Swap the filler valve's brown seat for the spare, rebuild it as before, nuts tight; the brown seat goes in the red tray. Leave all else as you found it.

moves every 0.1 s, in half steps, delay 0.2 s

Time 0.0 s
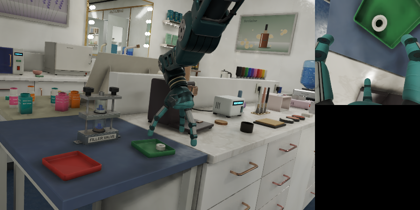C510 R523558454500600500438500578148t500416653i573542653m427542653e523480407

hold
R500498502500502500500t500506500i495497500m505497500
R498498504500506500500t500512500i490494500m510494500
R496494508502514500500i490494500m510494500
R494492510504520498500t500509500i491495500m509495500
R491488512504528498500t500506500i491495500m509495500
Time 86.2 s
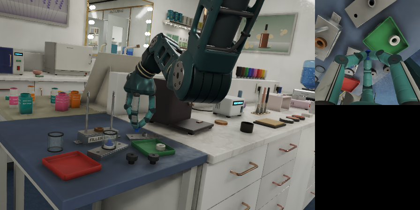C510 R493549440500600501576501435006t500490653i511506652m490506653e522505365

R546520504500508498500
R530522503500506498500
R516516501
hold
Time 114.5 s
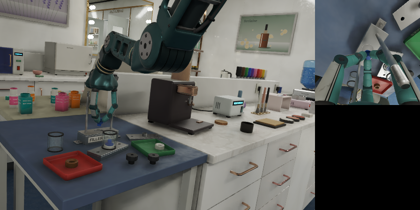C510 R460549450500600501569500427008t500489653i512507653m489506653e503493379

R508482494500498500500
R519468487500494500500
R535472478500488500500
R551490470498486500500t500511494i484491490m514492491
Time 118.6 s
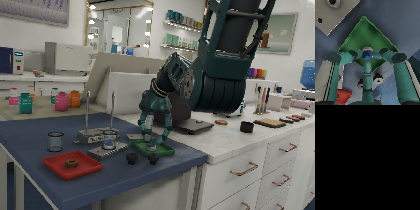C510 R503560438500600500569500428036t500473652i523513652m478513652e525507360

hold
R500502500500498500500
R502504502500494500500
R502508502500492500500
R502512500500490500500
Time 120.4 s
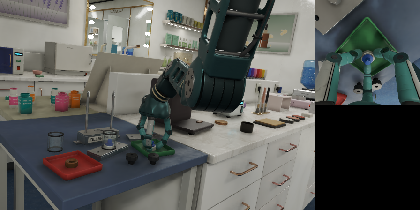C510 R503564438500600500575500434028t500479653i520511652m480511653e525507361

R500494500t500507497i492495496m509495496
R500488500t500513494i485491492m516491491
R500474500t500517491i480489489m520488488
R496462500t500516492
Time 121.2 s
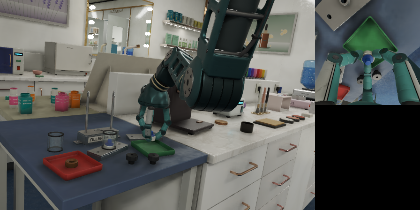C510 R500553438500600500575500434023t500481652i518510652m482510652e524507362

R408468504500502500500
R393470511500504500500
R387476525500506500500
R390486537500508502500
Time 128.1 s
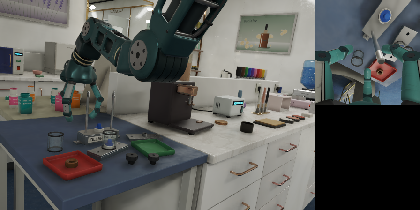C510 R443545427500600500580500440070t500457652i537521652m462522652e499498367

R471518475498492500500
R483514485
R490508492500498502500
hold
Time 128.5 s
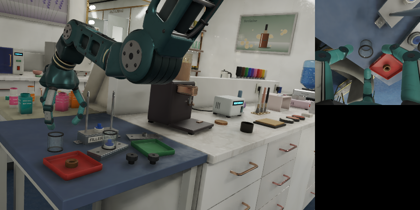C510 R436548421501600500584499446070t500457652i537521652m462522652e497498365

hold
hold
R502516500t500503500i498499500m502499500
R502532500t500505500i496498500m504498500
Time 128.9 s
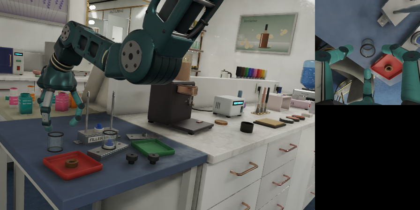C510 R436549420500600500584500446070t500457652i537521652m462522652e497499364

R502540500t500505500
R500538502500498500500t500505500i496498500m504498500
R500532500t500505500i496498500m504498500
R500520500t500505500i496498500m504498500
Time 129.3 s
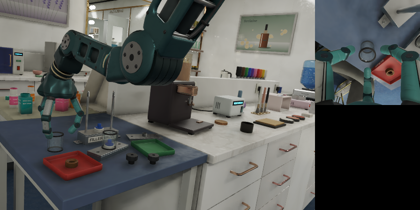C510 R436556420500600500584500447061t500462652i534519652m466520652e497499364

R500510500t500505500i496498500m504498500
Rt500505500i496498500m504498500
Rt500505500i496498500m504498500
Rt500505500i496498500m504498500
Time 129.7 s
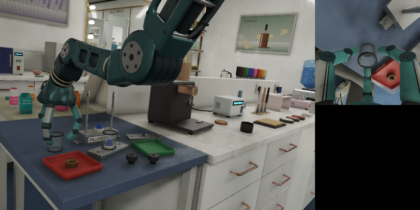C510 R436559421500600500585500447051t500468652i530517652m470517652e497499364

Rt500505500i496498500m504498500
Rt500505500i496498500m504498500
Rt500505500i496498500m504498500
Rt500502500i496498500m504498500
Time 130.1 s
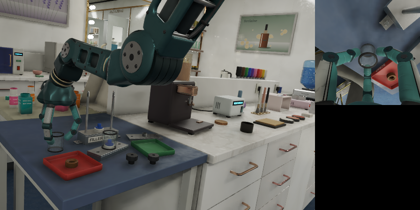C510 R436559421500600500585500447040t500474652i525515652m474515652e497499364

R500494500t500503499i496498499m504498499
R500488500t500508497i490494496m510494496
R500476500t500513494i484491492m516491492
R500462500t500513494i484491492m516491492
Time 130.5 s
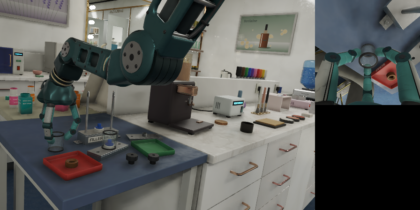C510 R436557421500600500585500447037t500476653i524514653m476514653e497499364

R502440500
R504422502
R510408508
R515402515
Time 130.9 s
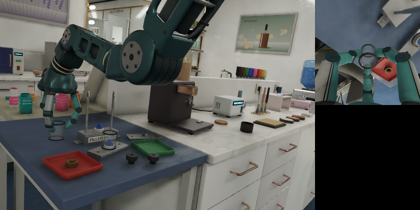C510 R436548421500600500585500447035t500477652i523513652m477514652e497499364

R525398525500502500500
R538400538
R550408552500506498500
R557418563498510498500
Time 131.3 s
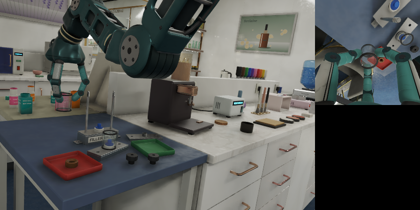C510 R441525426499600501584501446035t500477652i523513652m477514652e496495370

R559436571498518498500
R557460575500524500500
R547502568500524500500
R535542556500518500500
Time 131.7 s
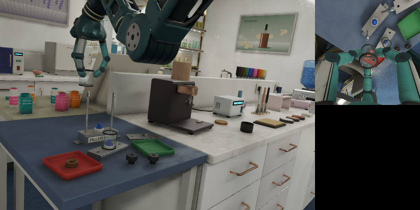C510 R452512438500600500579500438035t500477652i523513652m477514652e496490379

R522572537500512500500
R515586521502508500500
R508592510502506500500
R506592506
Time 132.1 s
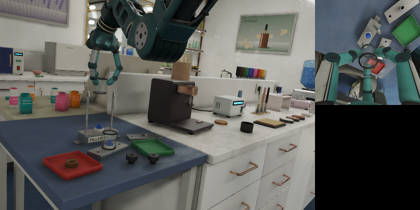C510 R459524449500600499570500429035t500477652i523513652m477514652e501489382

R504580504
R502564500
R500536500
hold
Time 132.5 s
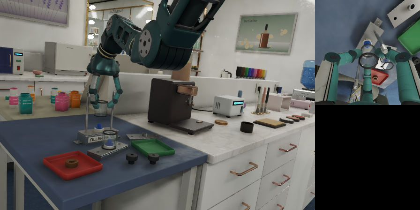C510 R460541450500600500569500428035t500477652i523513652m477514652e503492380

hold
hold
hold
R498518502
R496536504
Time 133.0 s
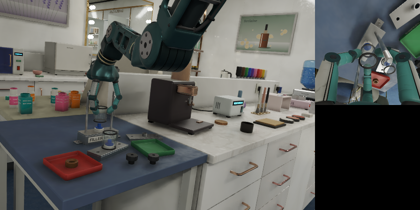C510 R460542450500600500569500428035t500477652i523513652m477514652e503493379

R496540504
R498532502
R500518500
hold
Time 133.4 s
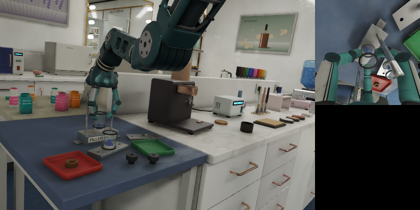C510 R459549450500600500569500428035t500477652i523513652m477514652e503492380

hold
R500502500t500509496i488493495m512493495
Rt500503499i496498499m504498499
R500502500t500499500i501500500m499500500
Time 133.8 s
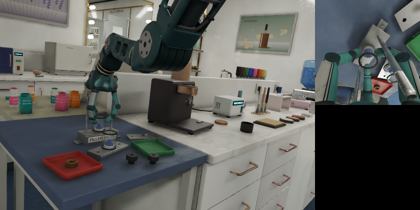C510 R459551450500600500569500428035t500477652i523513652m476514652e503492379

Rt500499500i501501500m499501500
Rt500498500i501501500m499501500
Rt500498500i502501500m498501500
Rt500493500i505503500m495503500
R500498500t500487500i510506500m490506500
R500488500t500483500i514508500m487508500
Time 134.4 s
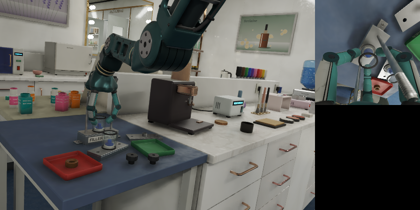C510 R459551450500600500569500428043t500472652i526515652m473515652e503492379

R500474500t500482500i516509500m484509500
R500460500t500482500i516509500m484509500
R500456498t500485500i513507500m487507500
R504468496t500491500i507504500m493504500
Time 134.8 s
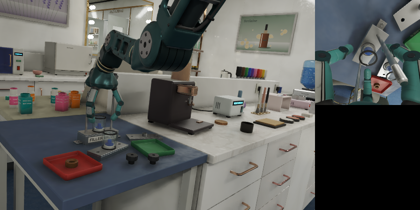C510 R459547450500600500569500428076t500454652i540523652m459523652e503492379

R508484492
R512494491500498498500
R517496485500494500500
R531494471500490500500
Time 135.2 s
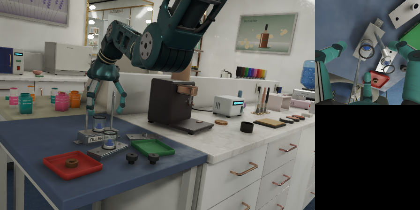C510 R461542449500600500570500428098t500443653i549529652m450529653e504493378

R550494452500486500500
R557496433500480500500
R556502421498478500500
R538510424498478498500
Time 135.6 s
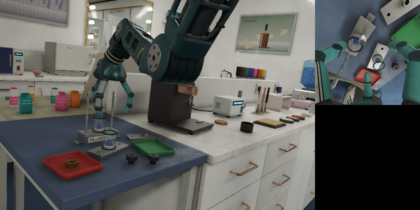C510 R468541442500600501575501434098t500443653i549529652m450529653e508498374

R519518433498480498500
R506526448498484500500
R502528466498490500500
R501520484
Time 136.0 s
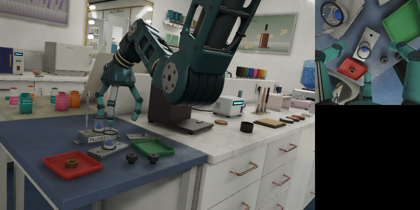C510 R475544426500600500585500447098t500443653i549529652m450529653e516507359

R500508494500498500500
hold
hold
R500520502
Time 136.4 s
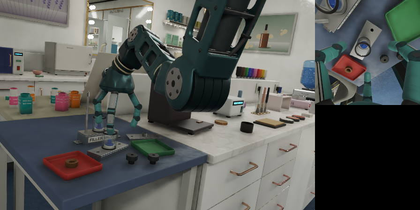C510 R475546424500600500586500449098t500443653i549529652m450529653e517508357

R500542502
R500556500
R500554500
R500552500
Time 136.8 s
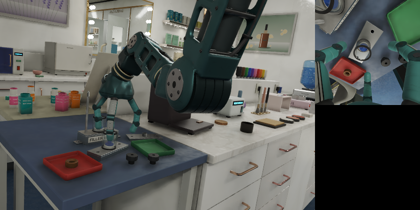C510 R475552424500600500586500449098t500443653i549529652m450529653e518508356

R500548500
R500538498
R500526498
R500514500
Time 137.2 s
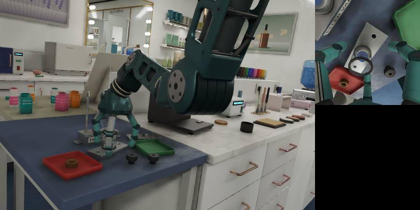C510 R475563424500600500586500449098t500443653i549529652m450529653e518508355

hold
hold
Rt500503500i498499500m503499500
Rt500509500i493496500m507496500
Rt500512500i490494500m511494500
